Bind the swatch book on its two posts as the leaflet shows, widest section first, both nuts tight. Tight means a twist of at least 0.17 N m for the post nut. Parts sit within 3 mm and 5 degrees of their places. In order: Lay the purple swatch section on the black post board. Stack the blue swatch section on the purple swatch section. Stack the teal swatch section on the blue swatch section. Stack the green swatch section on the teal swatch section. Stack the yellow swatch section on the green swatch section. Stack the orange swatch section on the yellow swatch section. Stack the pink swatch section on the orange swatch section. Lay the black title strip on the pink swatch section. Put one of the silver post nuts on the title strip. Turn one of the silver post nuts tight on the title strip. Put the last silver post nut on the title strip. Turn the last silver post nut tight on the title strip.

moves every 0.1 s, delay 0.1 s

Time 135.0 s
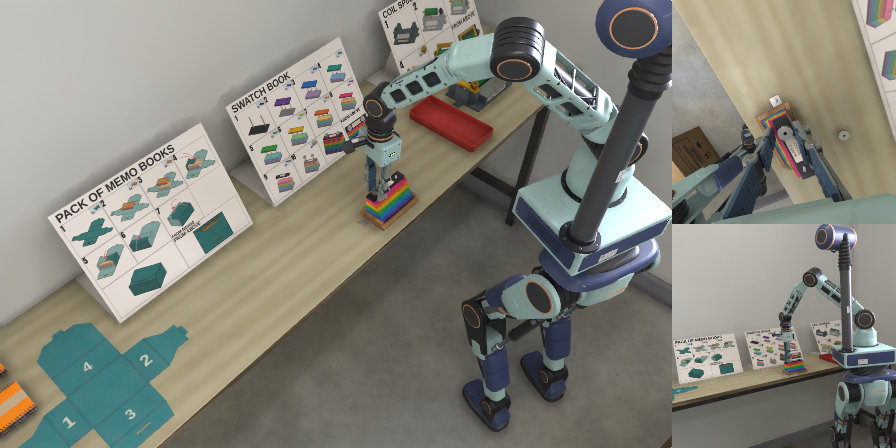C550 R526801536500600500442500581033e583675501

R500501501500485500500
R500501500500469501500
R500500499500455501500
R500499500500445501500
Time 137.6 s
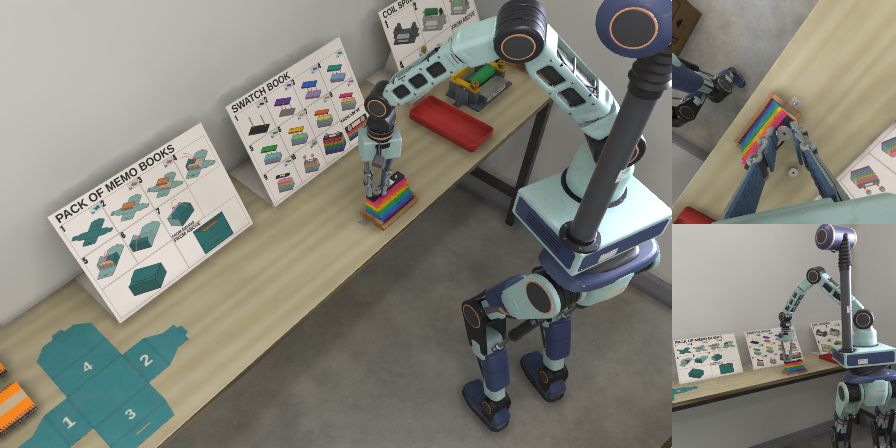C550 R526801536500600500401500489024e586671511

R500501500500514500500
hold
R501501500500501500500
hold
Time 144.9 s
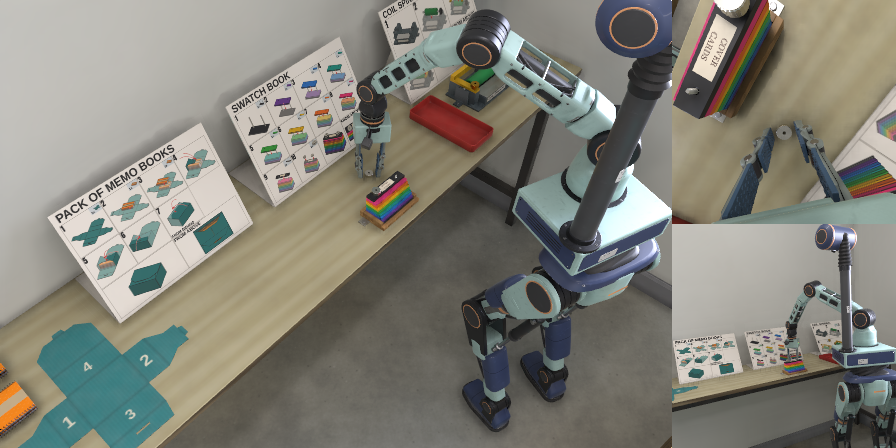C550 R523820571500600500400500493038e575690532

R500500500500500500500
hold
hold
hold
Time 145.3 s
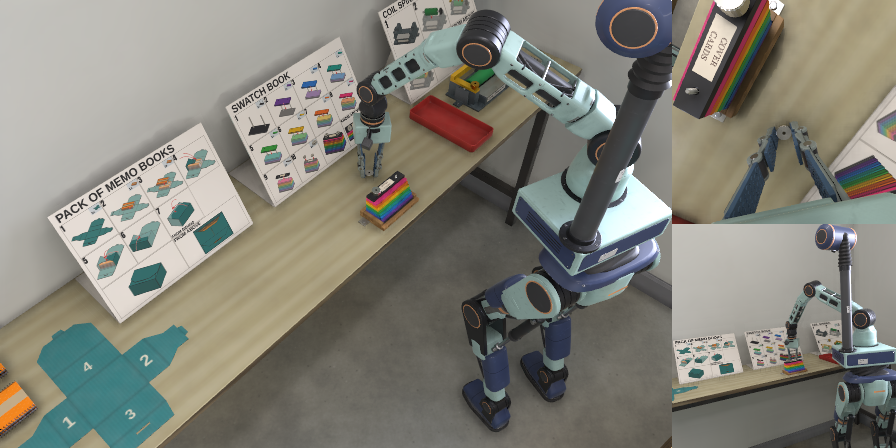C550 R523820571500600500400500493024e575690532

hold
hold
R500497500500497500500
R500493499500492500500
R501488499500485500500
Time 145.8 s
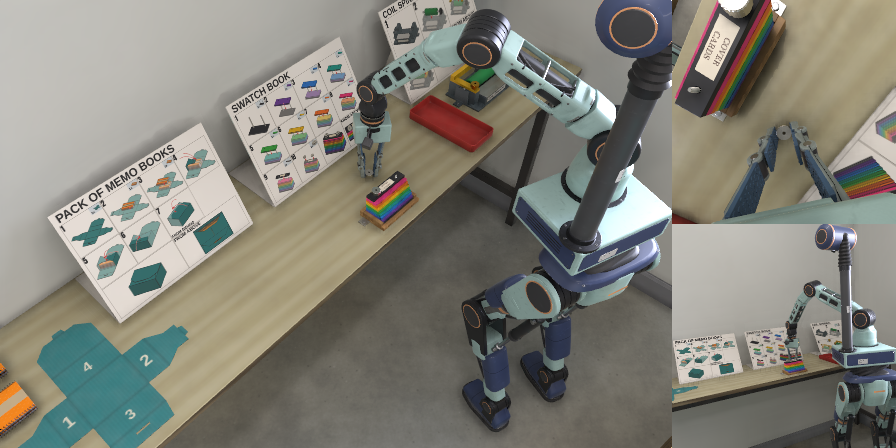C550 R523819571500600500401500489024e575690532

R502483498500478500500
R502478496500472500500
R502475494500466500500
R504476493500464500500
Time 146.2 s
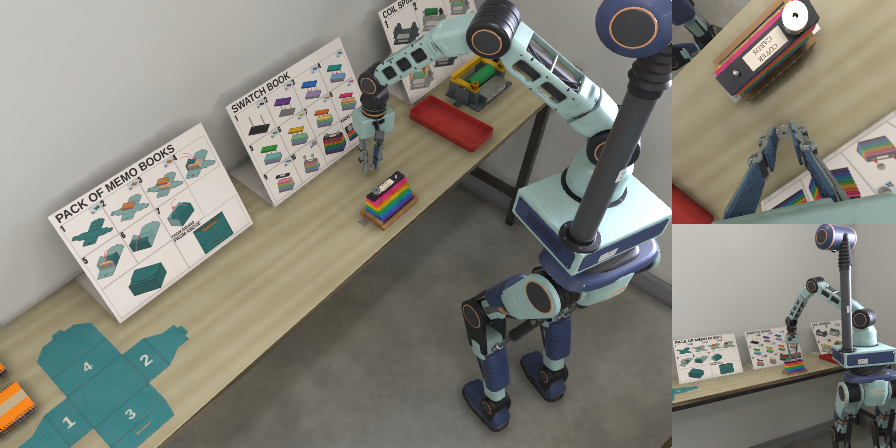C550 R524811570500600500411500455024e579684533

R505479492500463500500
R506481490501463500500
R506483488501462500500
R506485487500462500500
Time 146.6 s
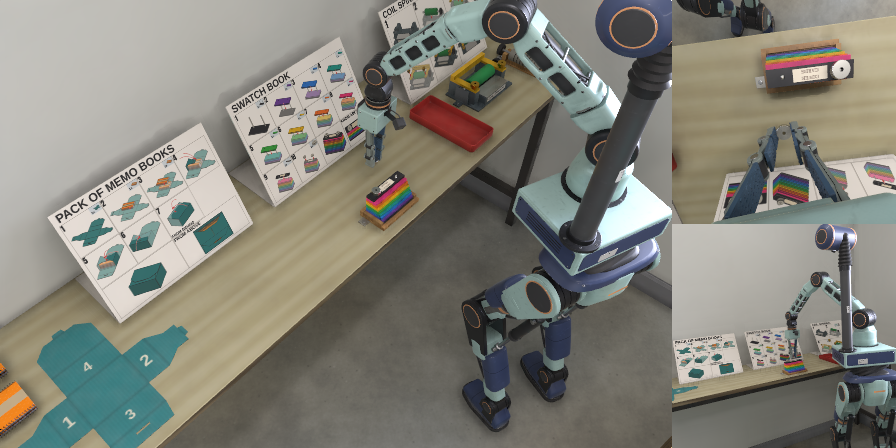C550 R526802566499600500449500414024e586676535

R506487487500463499500
R507488487500463500500
R508489486500462500500e512489499
R509490486500462500500
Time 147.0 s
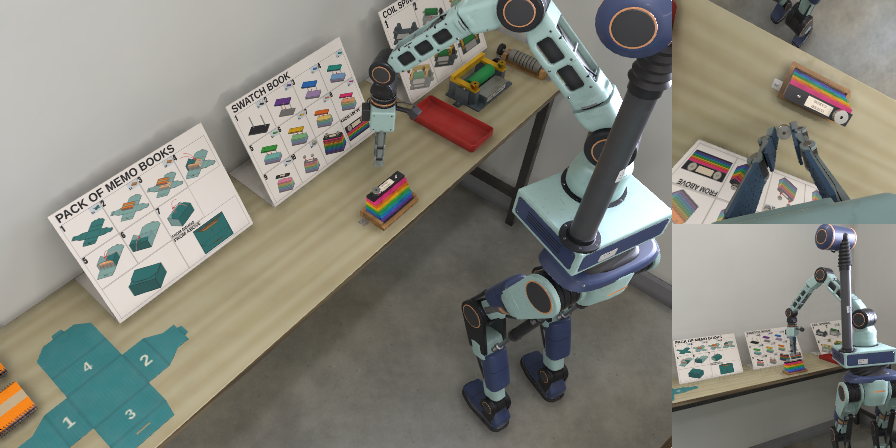C550 R529796560499600500502500400024e592671536

R508492484500462499500
R509494485500463499500
R509495485500463500500
R509498486500464500500
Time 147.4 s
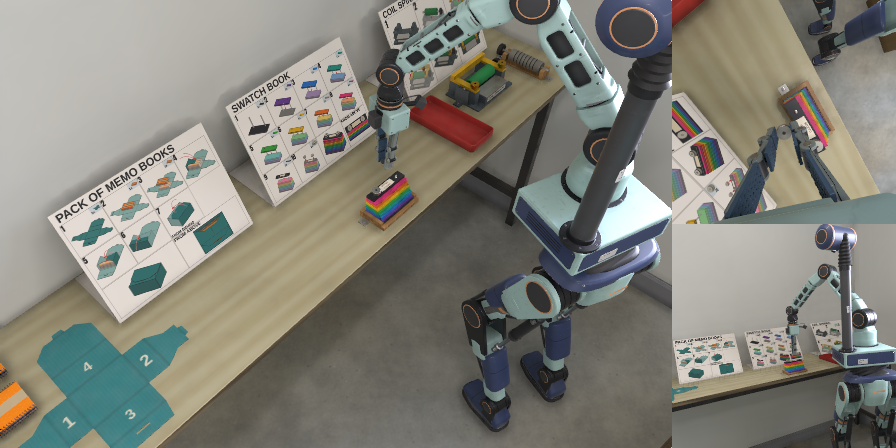C550 R533793554500600500556500417024e597667536

R507502488500468500500
R505506490500473500500
R504507493500480500500
R503506495500486500500
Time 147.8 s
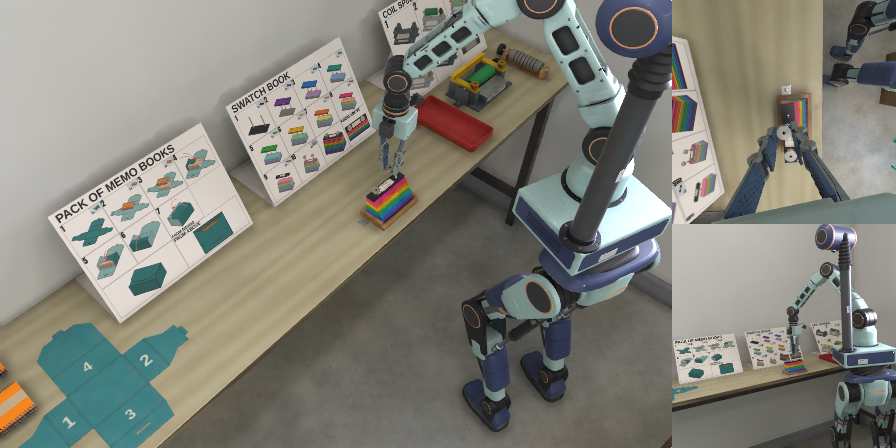C550 R535794549500600500587500450024e600665537

R502505497500491500500
hold
hold
hold
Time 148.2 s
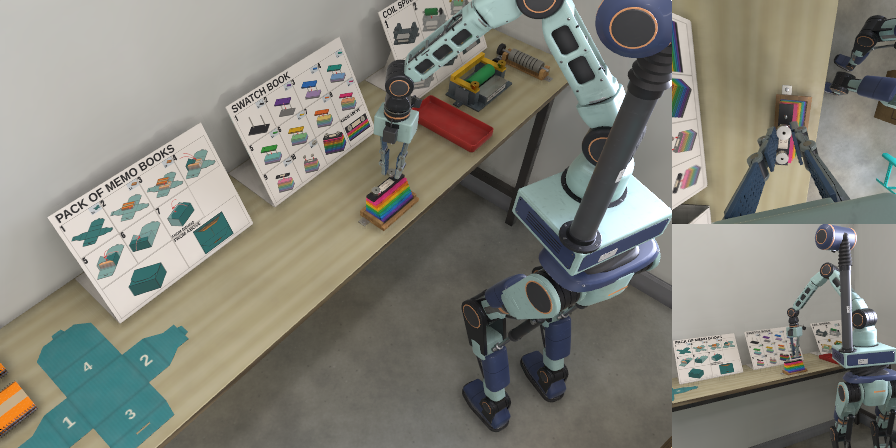C550 R536796548500600500592500460024e600666538

R501501502
R503502503
R506504505
R508505506
R507505505
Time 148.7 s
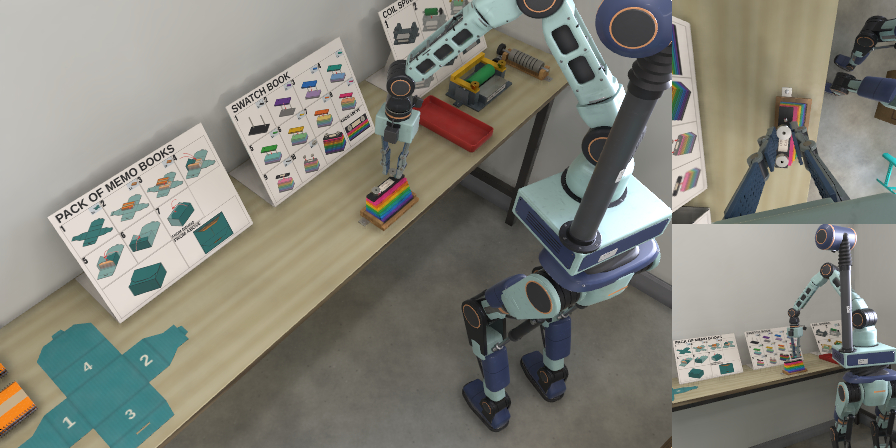C550 R537797549500600500592500460024e600666539

R504504503
R502503502
R501503501
R500504500
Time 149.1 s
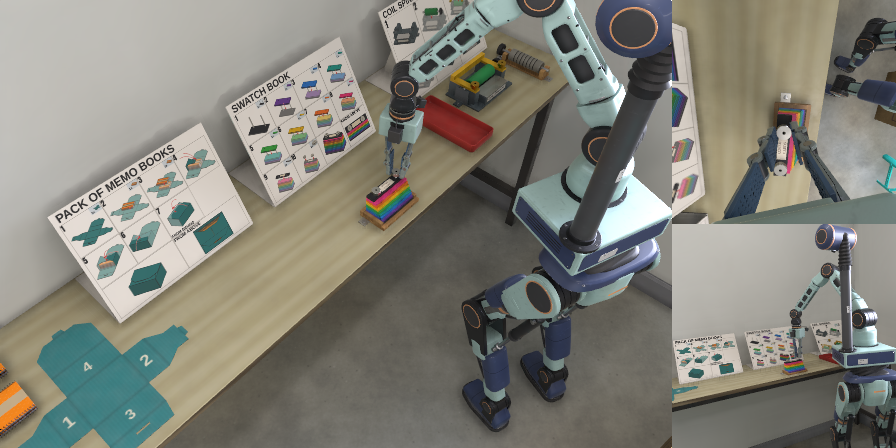C550 R540799551500600500592500460024e601666540

R500504499
R500503500
R500502500
hold
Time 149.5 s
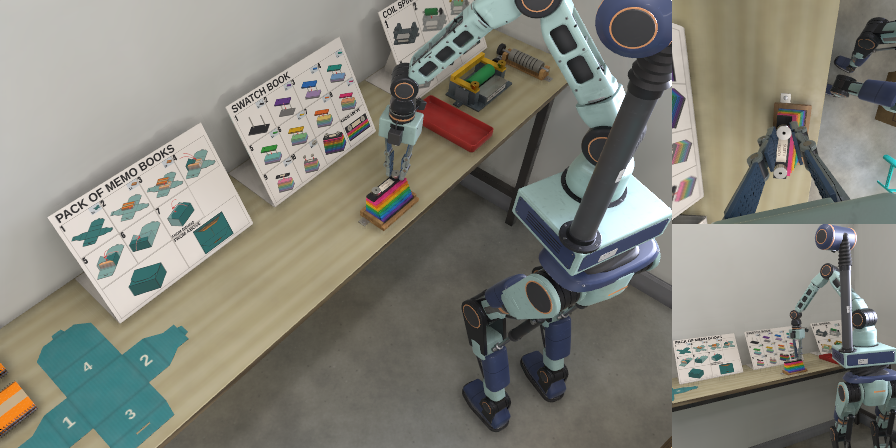C550 R540800551500600500592500460024e600667540

hold
R500502499500514501500
R500503499500530501500
R500503499500543500500
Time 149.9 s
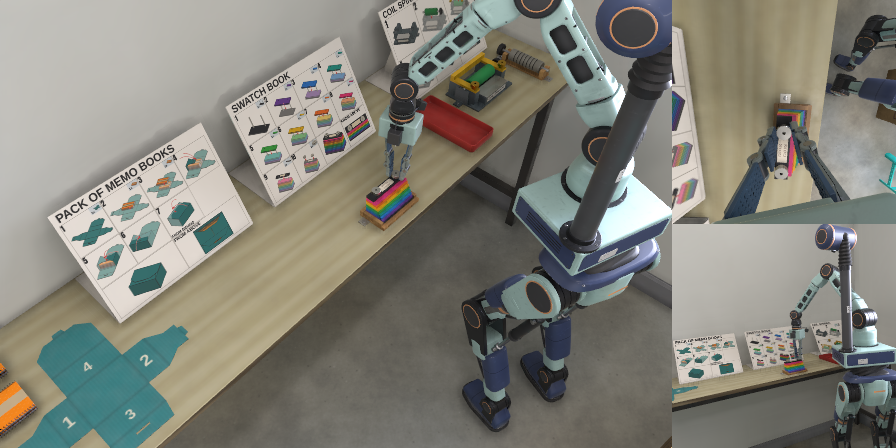C550 R540800551500600500585500447024e599666539

R500504499499551499500
R500504499499554499500
R500505499499556499500
R500505499500555499500
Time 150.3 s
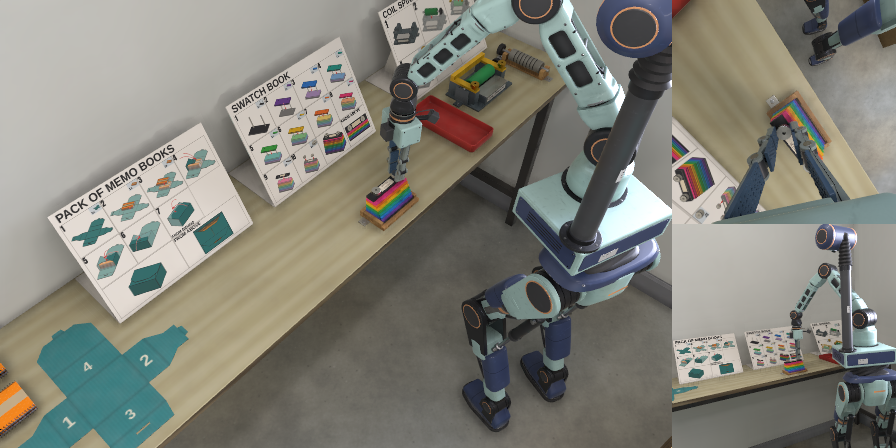C550 R540800551500600500535500406023e597666534

R500505499500557500500
R501505499499556500500
R501505499499557500500e490503481
R501505499499556499500e489504479
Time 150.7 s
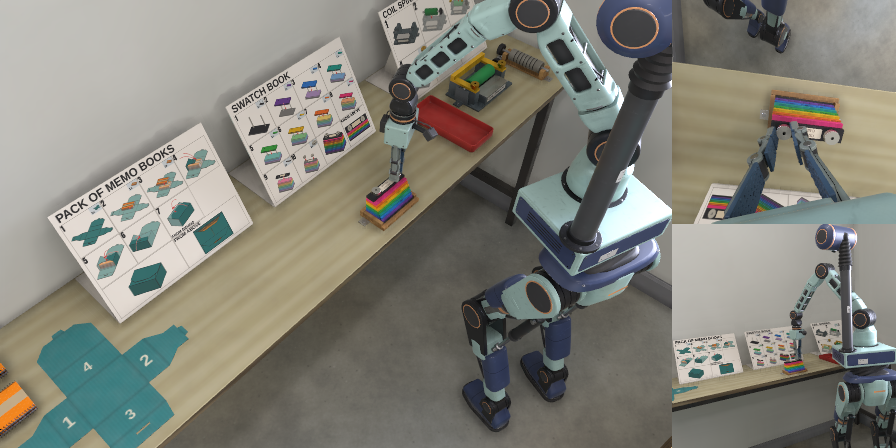C550 R540800551499600500455500411023e595666527

R501505499499556499500
R501505499499557499500
R501505499499556499500
R501505498499556499500
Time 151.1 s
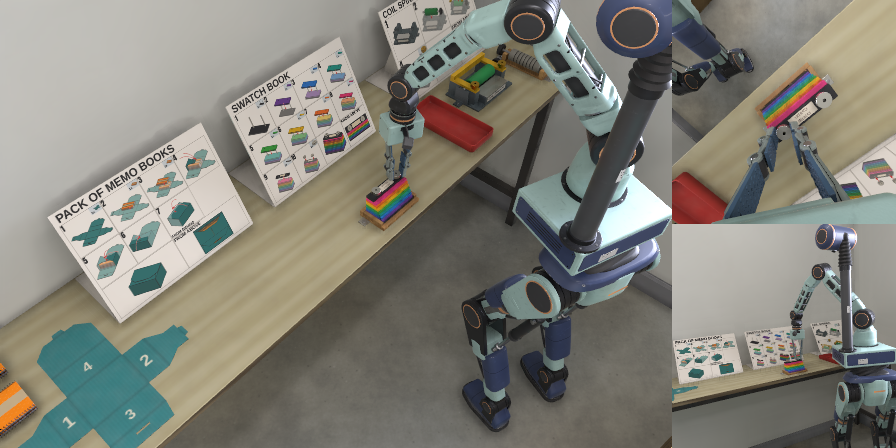C550 R540800551499600500404499473023e592667518

R501505498500556499500
R501506498500556499500
R501506498499557499500
R501506499499556499500
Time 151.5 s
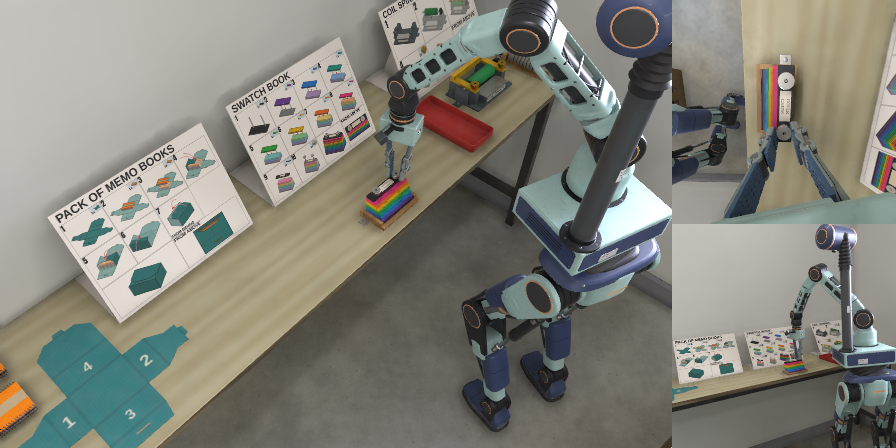C550 R539800551499600501415499553023e589669511

R501506498499555499500
R502506498499557499500
R502506498499556499500e489514478
R502506498499547498500e489514480
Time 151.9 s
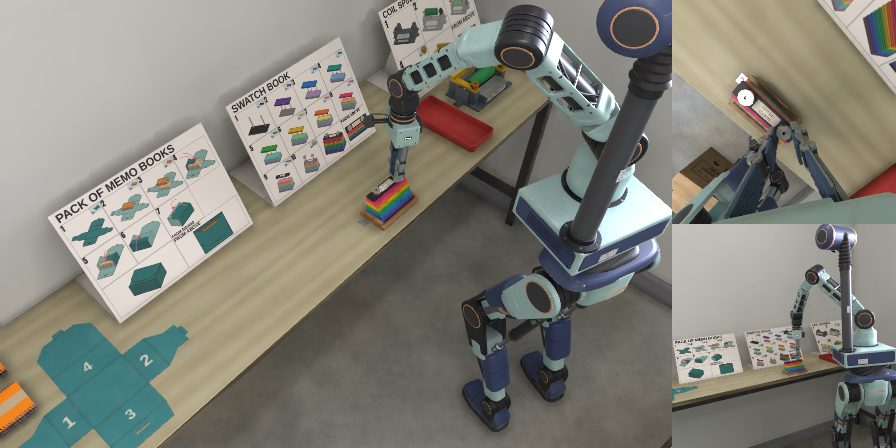C550 R539800551499600500493500600023e585673501

R502506498500537498510
R502506498500520498500
R501506499500507499500
hold
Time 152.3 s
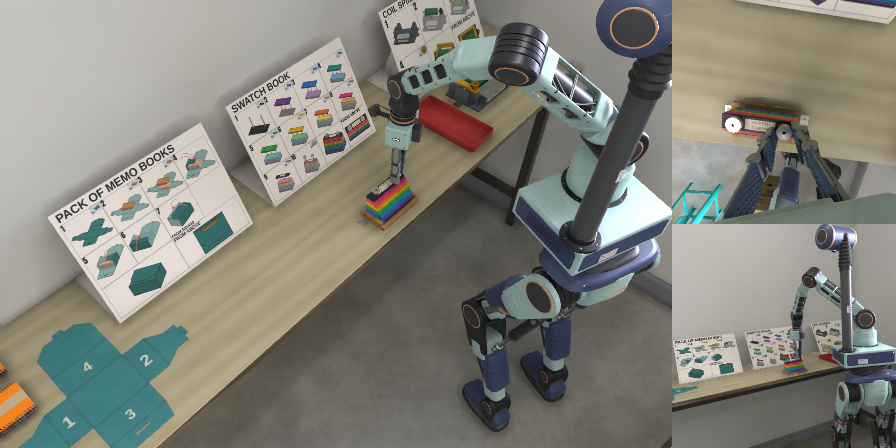C550 R540801550500600500536500593031e583675497

R500503500500498500500
R500503500500485500500
R500503500500470500500
R500502500500455500500
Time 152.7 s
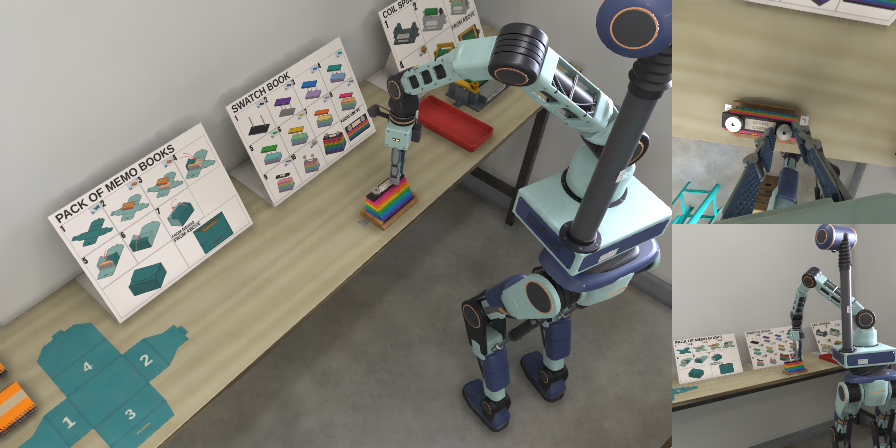C550 R540801550500600500528500596033e583675498

R499502500500444500500
R499502500500441501500
R498502500500440501500
R498501499500440501500
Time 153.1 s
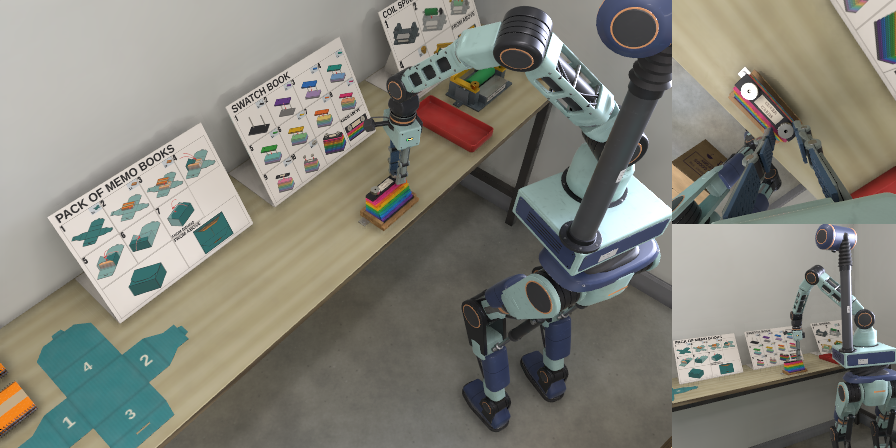C550 R540801551500600501454500589034e586671506

R498500499500439500500
R500500500500440500500
R500500499499441500500
R499500501500442501500
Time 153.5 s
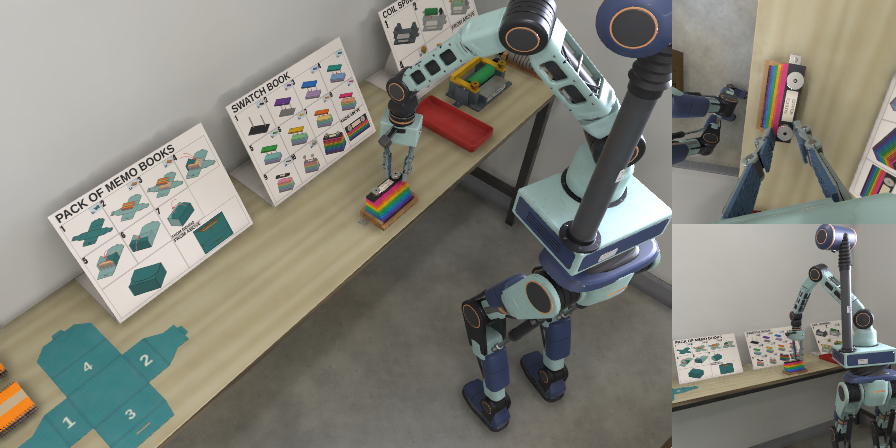C550 R540801550500600500402500519034e589668514

R499500502500441501500
R500500501500440501500
R500500501500441500500e506498515
R500500501501442500500
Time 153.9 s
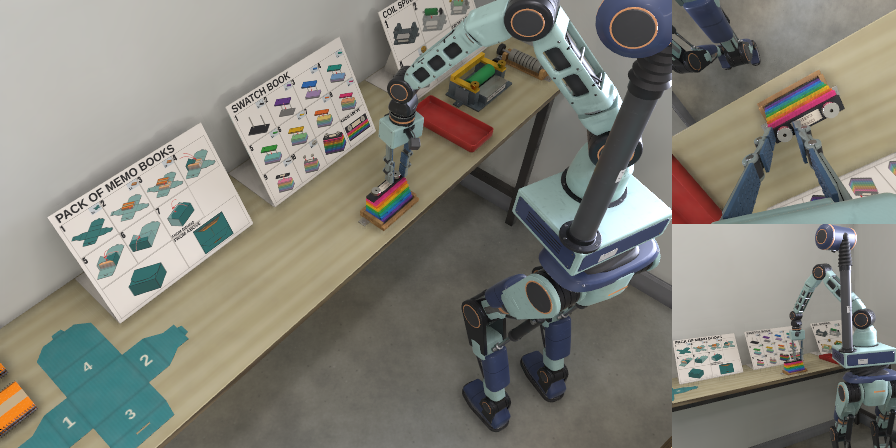C550 R540801550500600500423500436034e593666523

R500500500501442501500
R500499500500440501500
R500499501500442500500
R499499501501442500500
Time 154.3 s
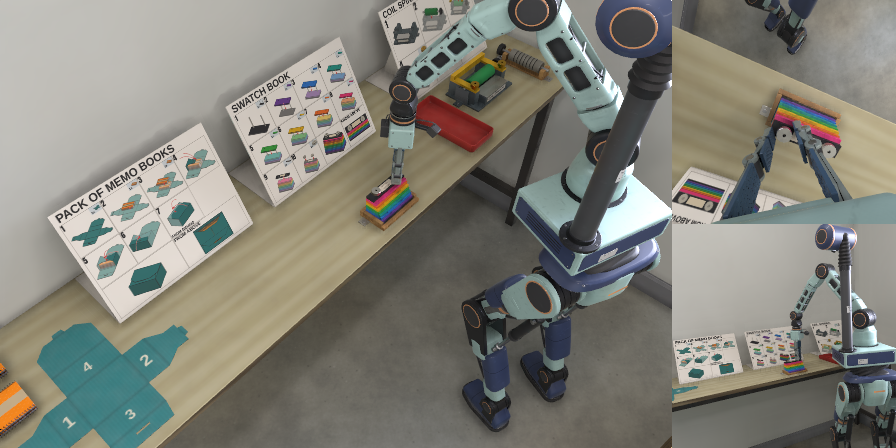C550 R540801550500600500513500401034e597666532

R499500500501441500500
R500500500500441500500
R501500500500442500500
R501500500500441500500
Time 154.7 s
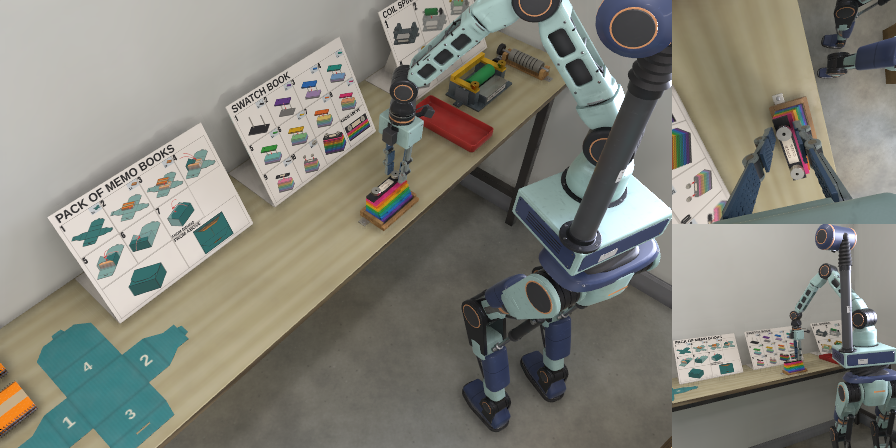C550 R540801550500600500578500438034e599667538

R500500500501441500500
R499500501501440501500
R500500500500442500500e507505516
R501500500500450500500
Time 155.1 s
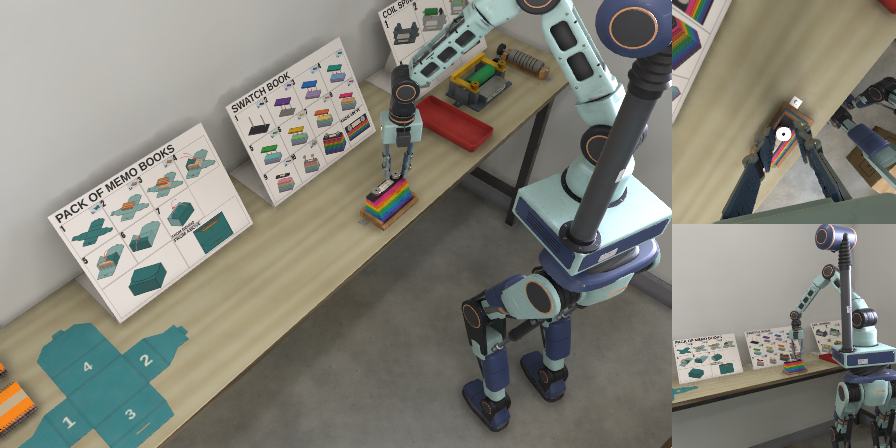C550 R540801551500600500595500533034e602669548

R499499500500461500500
R500500500500478500500
hold
hold
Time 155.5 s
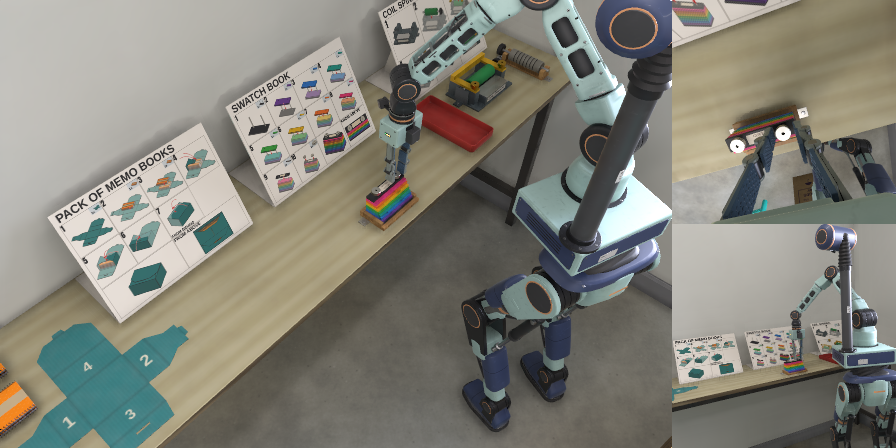C550 R540801551500600500570500572034e604670551

hold
R500499500
R499498500
hold
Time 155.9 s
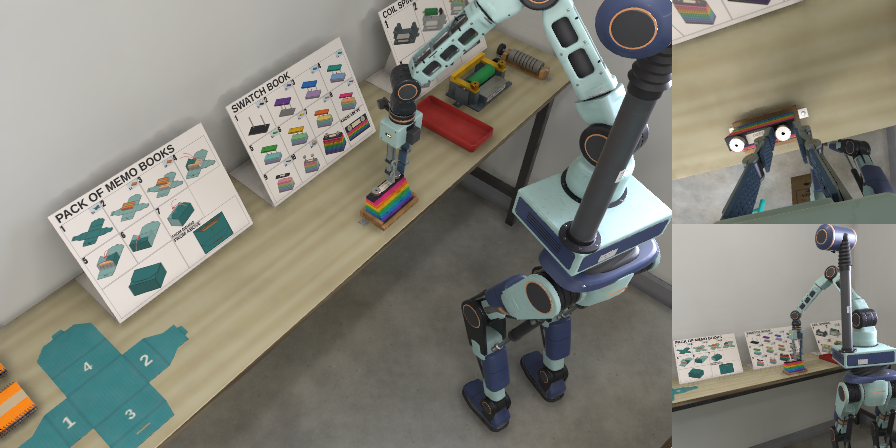C550 R540801550500600500569500572034e604670551

hold
hold
R500500499500500500478
hold
R500500500
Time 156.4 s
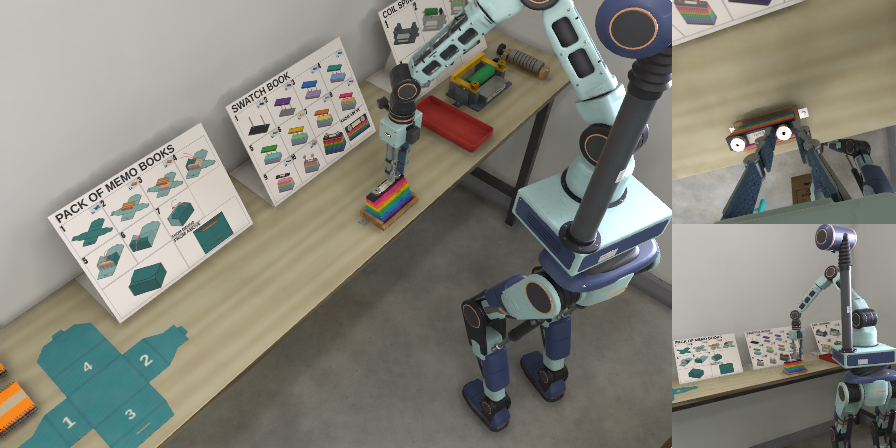C550 R539801550500600500569500572024e604670551

hold
hold
hold
R500500500500508500500
R500500500500523500500
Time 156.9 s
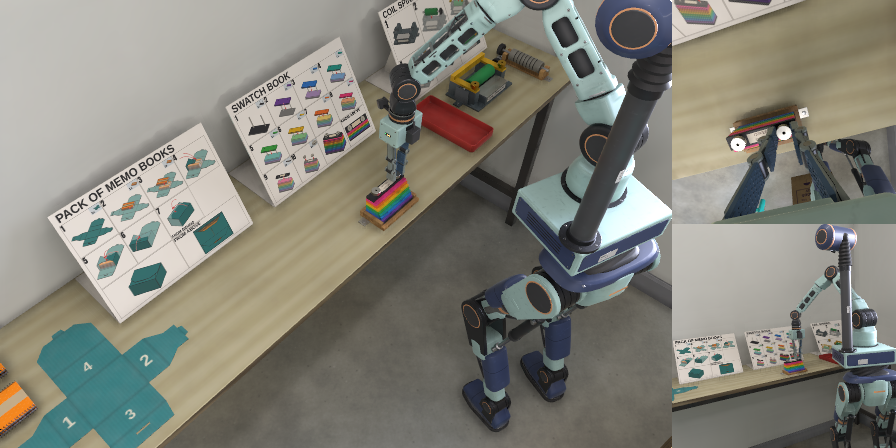C550 R539801550500600500569500572023e604670551

R500500500500538500500
R500500500500550500500
R500501500499558500500
R500501500499559500500
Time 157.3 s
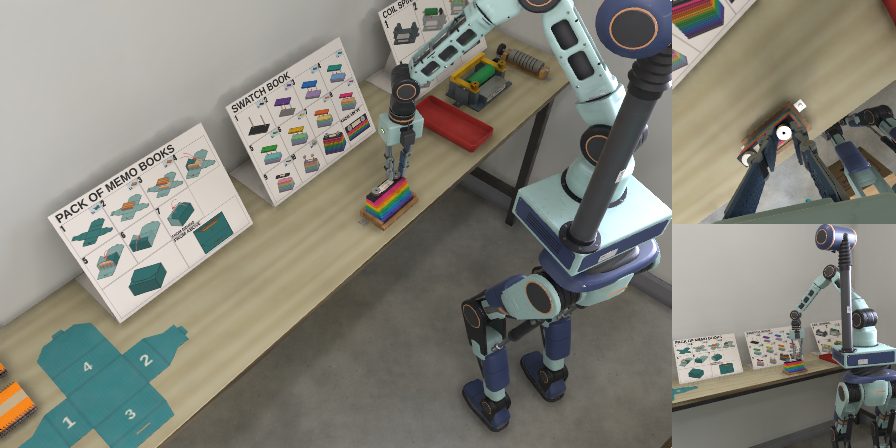C550 R539801550500600500596500527023e602669546

R500501500500558500500
R500501500500559499500
R500501500499559499500
R500501499499560500500
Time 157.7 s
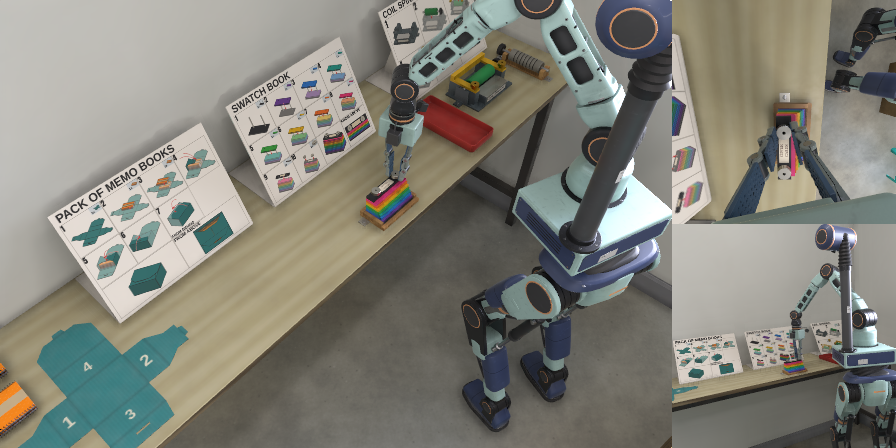C550 R539801550500600500582500443023e599667539

R500501499500560500500e491498478
R500501499500560499500
R500502499499560499500
R501502499499560500500
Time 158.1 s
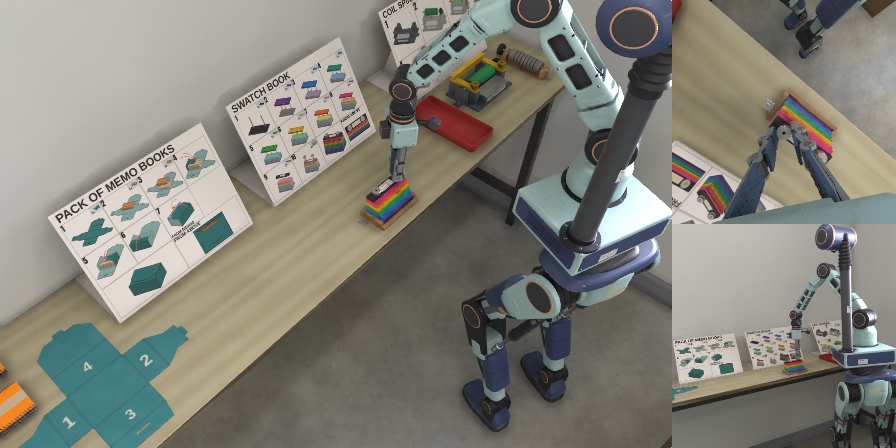C550 R539800550500600500508500400023e596666530

R501502499499560500500
R501502499499559499500
R501502499499559499500
R501502499499559499500
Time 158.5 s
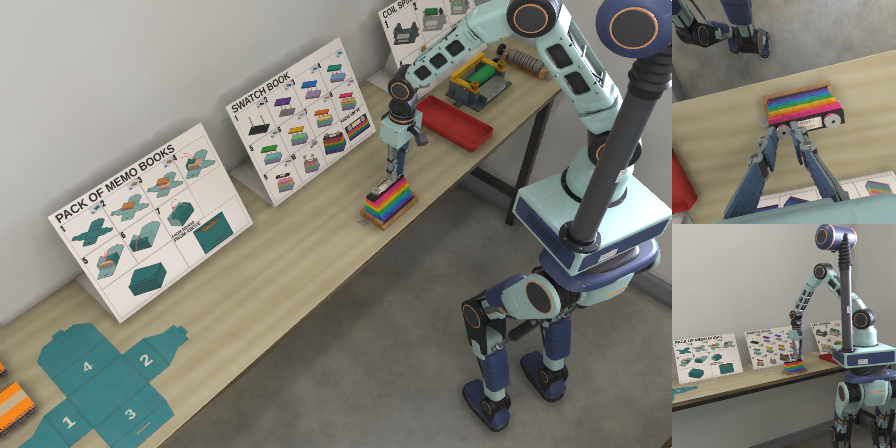C550 R539800551500600500420500440023e593666521

R501502499499560499500e490505479
R501503499499558499500
R501503499500559499500
R501503499500560499500
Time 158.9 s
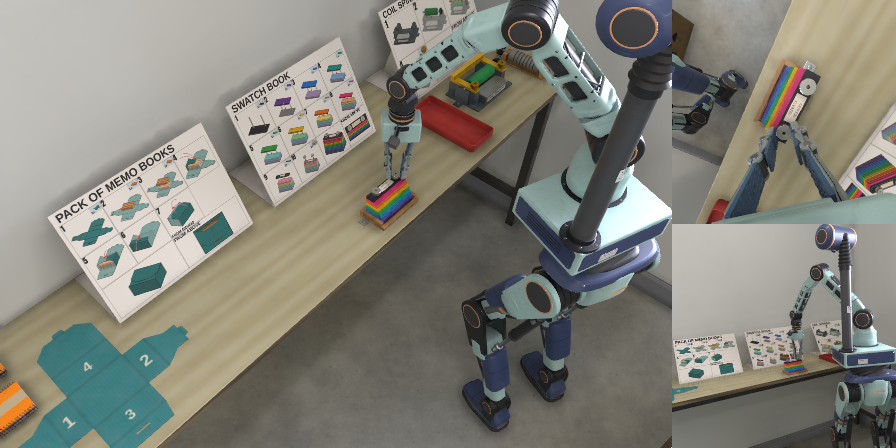C550 R539800551500600500403500525023e589668513

R501503499499558499500
R501503499499559499500
R502504499499560499500
R502504499500559499500
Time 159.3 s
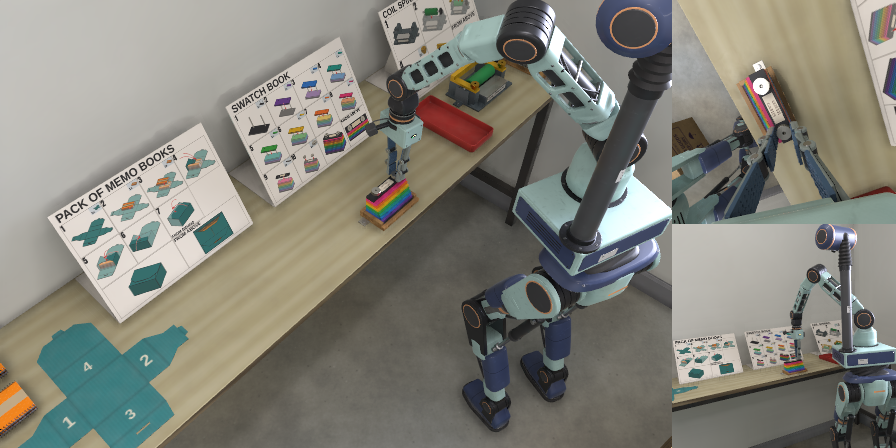C550 R539800551499600500448500586023e587670507

R502504499499554498500
R502504499499545498500
R502504499500531499510e493510486
R502504499500514499500
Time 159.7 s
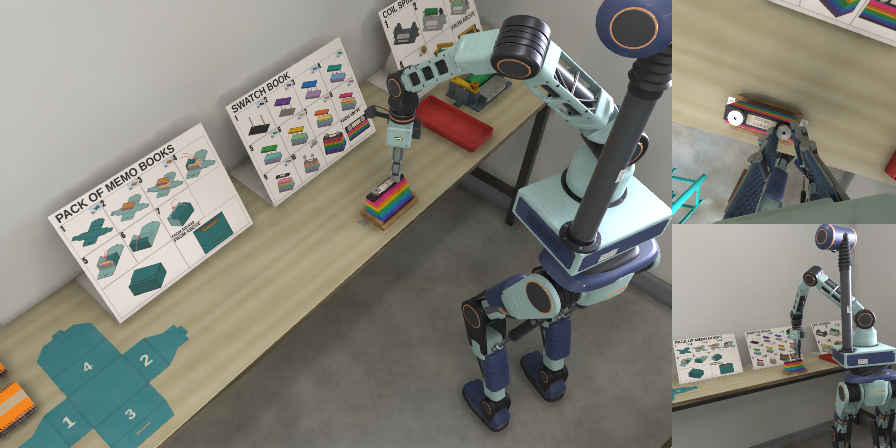C550 R539800551499600500525500597023e584674500

hold
hold
R500500500500491500500
R500500499500477500500
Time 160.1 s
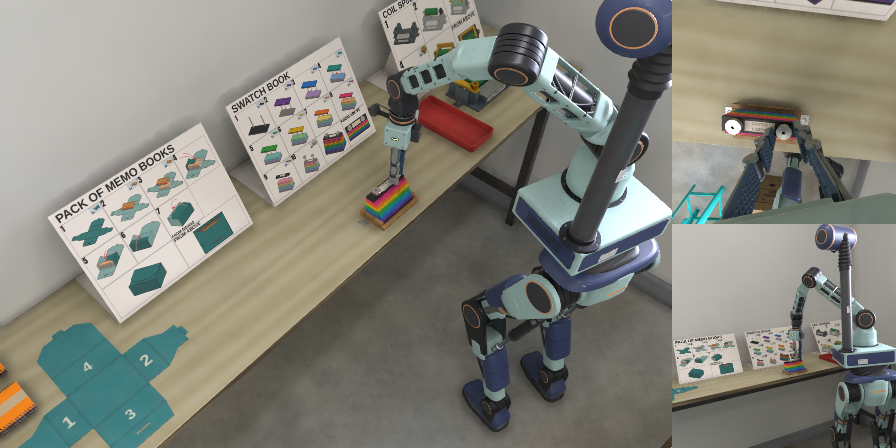C550 R539801550500600500537500593034e583675497

R500500500500462500500
R500500500500449500500
R500500501500443501500
R499499500500440501500
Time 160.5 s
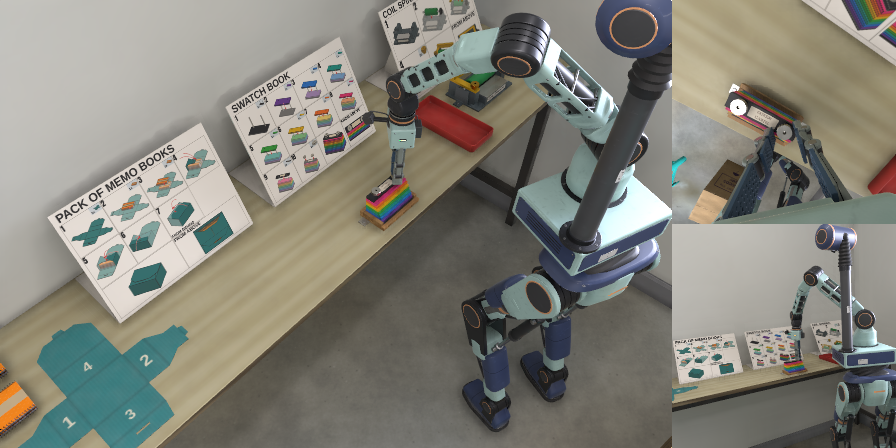C550 R540801550500600500486500599034e585673503

R500499500500440501500
R499499500500442501500
R500500500501442500500
R499500500501441500500
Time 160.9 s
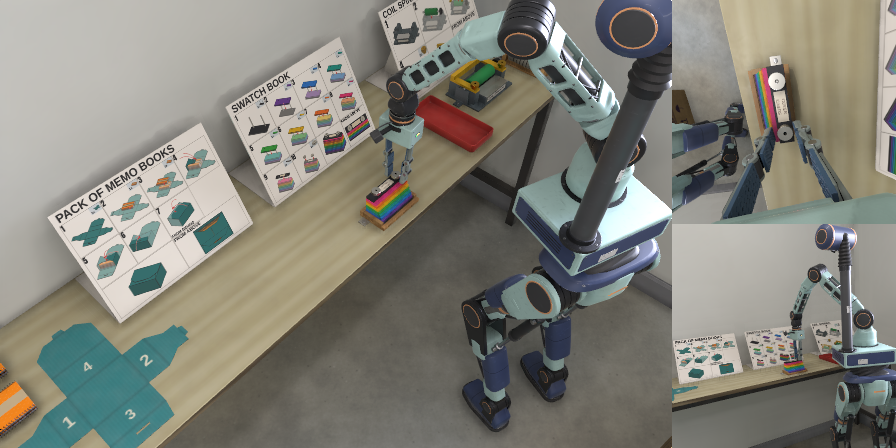C550 R540801550500600500414500551034e589669512

R500500500500441500500
R500499501500442501500
R500499500500441501500
R500500500500440500500e506498515
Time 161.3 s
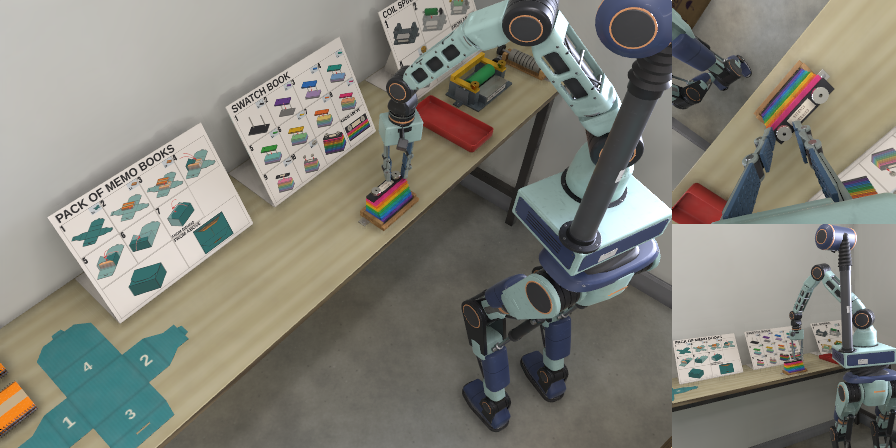C550 R539801550500600500406500466034e592667520

R500500500500440500500
R500499500500441500500
R500499501501441500500
R500500500501442501500
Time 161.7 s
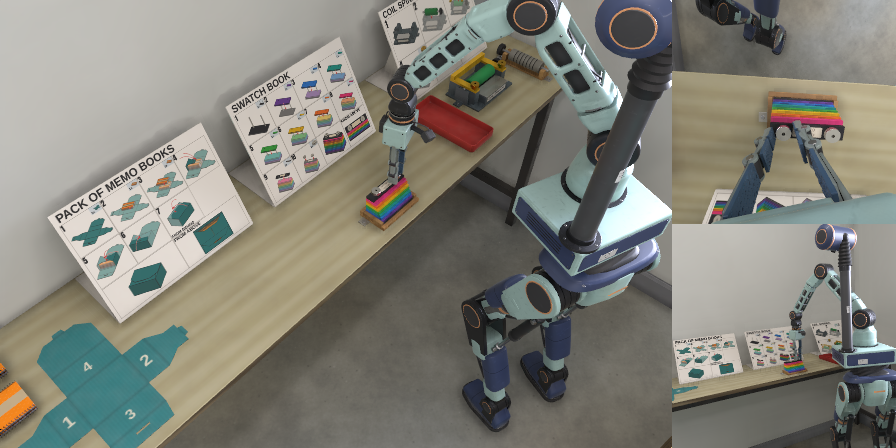C550 R539801550500600500469500405034e595666527

R500500500500442500500
R500499500500440500500
R500500500500440500500
R500500500501441500500
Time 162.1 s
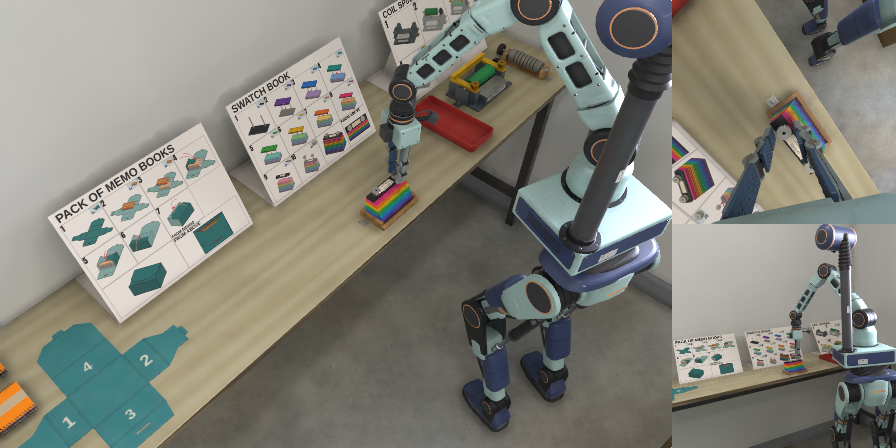C550 R539801550500600500554500416034e598666535

R500500501501441501500
R500500500500441500500
R500500500500441500500
R500500500500442500500e506504516
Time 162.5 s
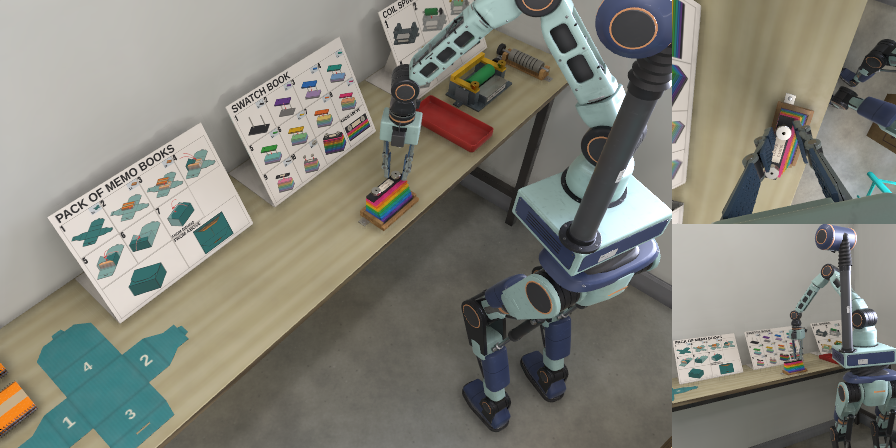C550 R540801550500600500599500490034e601668543

R500500500500446500500
R500500500501455501500
R500500501501470501500
R500500500500487500500
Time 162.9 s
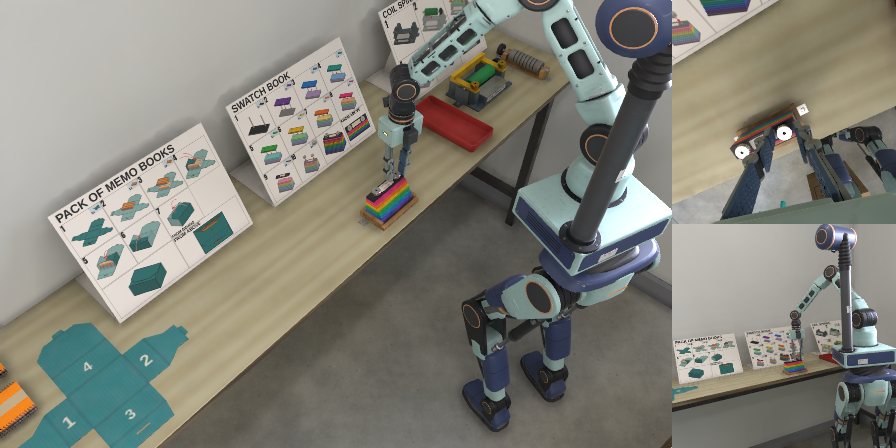C550 R539801550500600500577500564034e603670550

hold
hold
hold
R500500500500500500478
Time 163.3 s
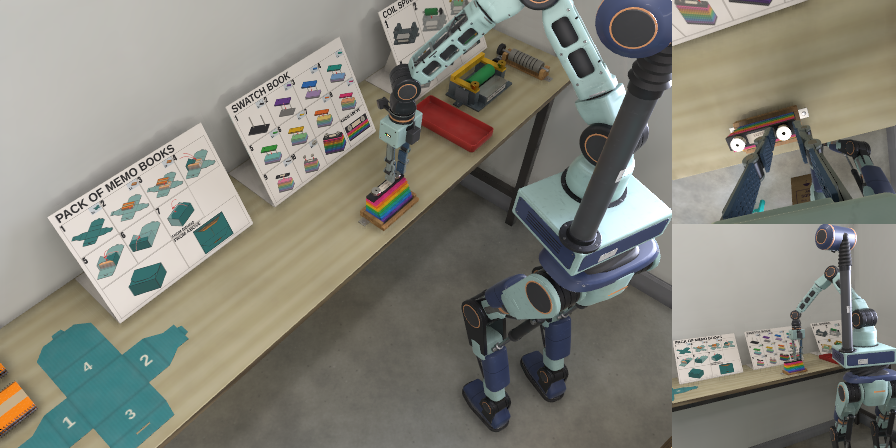C550 R539801550500600500569500572034e604670551

hold
hold
hold
hold
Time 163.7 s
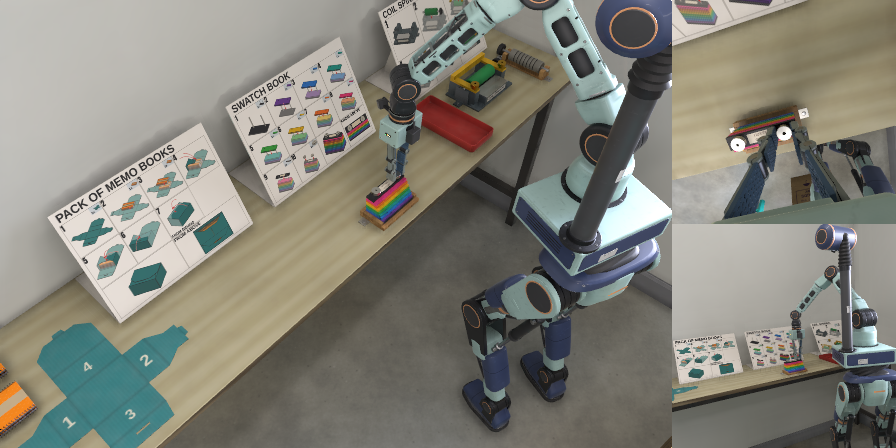C550 R539801550500600500569500572024e604670551

hold
R500500500500509500500
R500500500500523500500
R500500500499538500500
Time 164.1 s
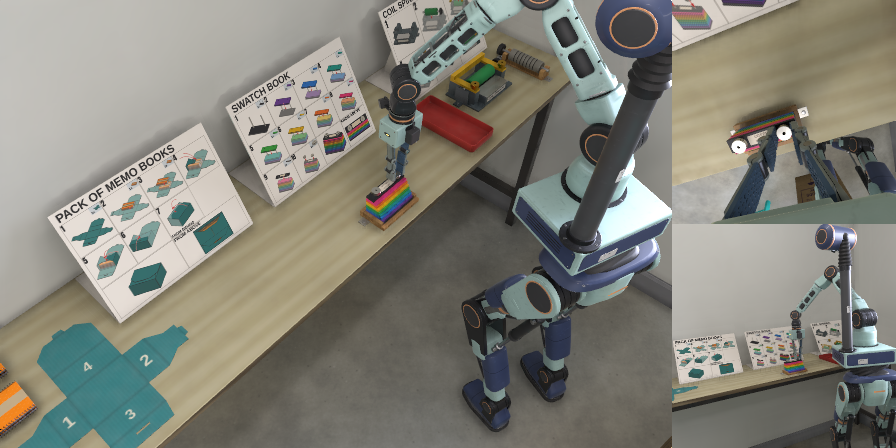C550 R539801550500600500576500565024e604670551

R500501499499551500500
R500501499500557500500
R500501499500559500500
R500501499499560500500
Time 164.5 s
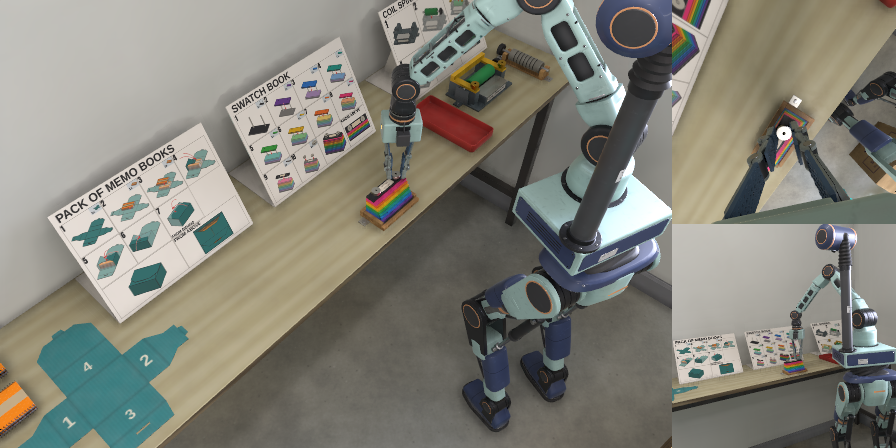C550 R540801551500600500600500495023e601668544

R500501499499560499500
R500501499499559499500
R500501499499559500500
R500501499499559500500
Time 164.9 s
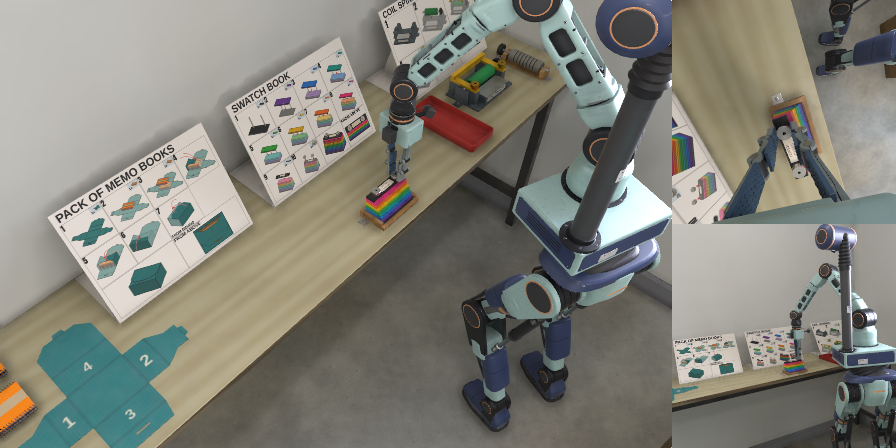C550 R540801550500600500559500419023e599666537

R500502499499559499500
R499502499499559499500e490501479
R500502500499559499500
R500502500500559499500
